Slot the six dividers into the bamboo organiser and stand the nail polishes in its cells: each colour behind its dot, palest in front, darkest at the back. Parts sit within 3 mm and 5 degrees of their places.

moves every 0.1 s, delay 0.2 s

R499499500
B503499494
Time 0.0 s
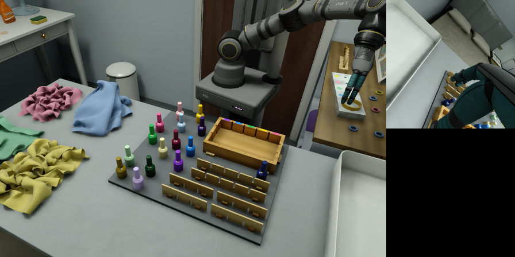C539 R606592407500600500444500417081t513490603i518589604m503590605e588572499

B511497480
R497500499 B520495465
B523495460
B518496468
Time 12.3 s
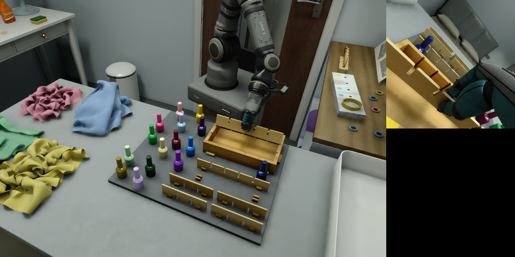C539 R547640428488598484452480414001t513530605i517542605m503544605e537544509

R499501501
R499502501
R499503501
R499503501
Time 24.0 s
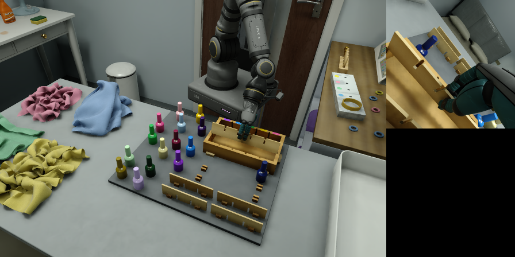C539 R543642419489599493461489409000t513534605i518547605m503546605e538545503

R502502496
R503502500501500499500
R502501503
R499501504
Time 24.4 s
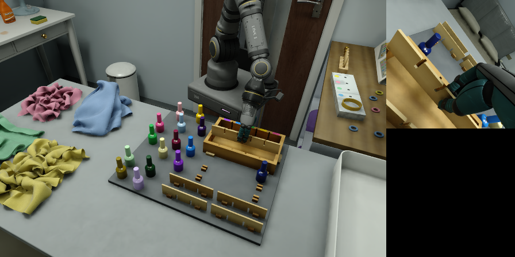C539 R543643417493600501461498408000t513534605i518547605m503547605e538546501

R497501502
R496501500
R497501499
Rt499505498
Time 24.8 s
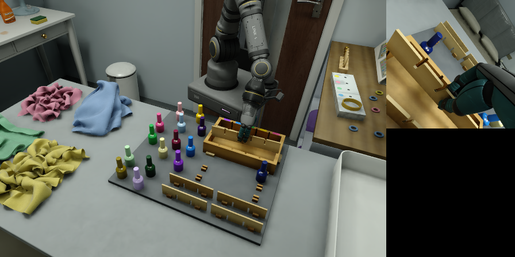C539 R543643418493600501461498408000t513534605i518547605m503547605e538546501

R499500499
hold
hold
hold
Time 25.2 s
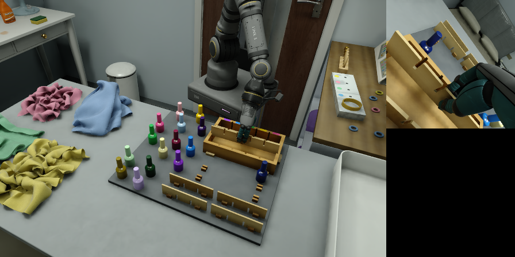C539 R543643418493600501461498408001t513533605i518547605m503547605e538546501

R499502500501500501500t500509497i499495498m501497498
R499505500t500511497i499494498m501496498
R500507500
R501508499
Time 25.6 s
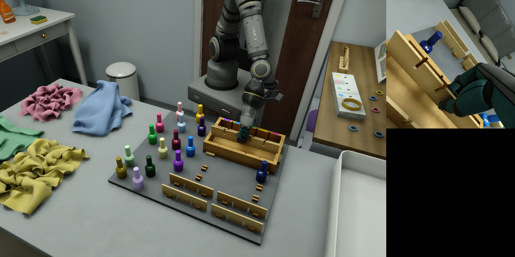C539 R543644418493600502461499408000t513534605i518546605m504546605e538546500

R500508500t501511496i500494498
R498508501
R499507500
R500507499
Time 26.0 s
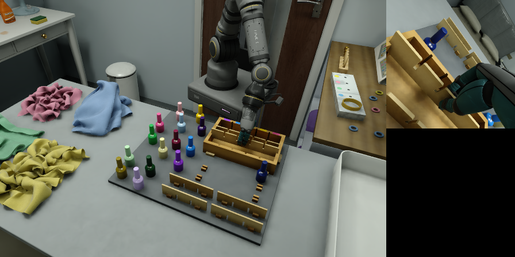C539 R543647418492600502461499408000t512534605i518546605m504546605e539547498

R499507500
R498507501
R499506501
R501506499
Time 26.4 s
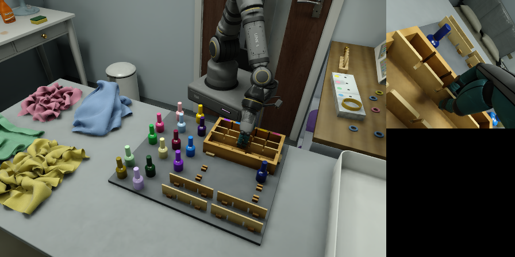C539 R543649418492600502460499408000t513534605i518546605m504546605e540548496

R500505500
R498504500
hold
R499501500
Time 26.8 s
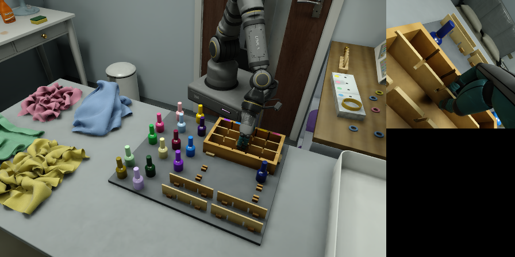C539 R543651418492600502460499408000t513534605i518546605m504546605e541548495

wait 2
R499500500t501508497i499495498m500497498
Rt500503499i500498499m500499499
R499499500t500499500i500501500m500501500
R499498500t500499500i500502500
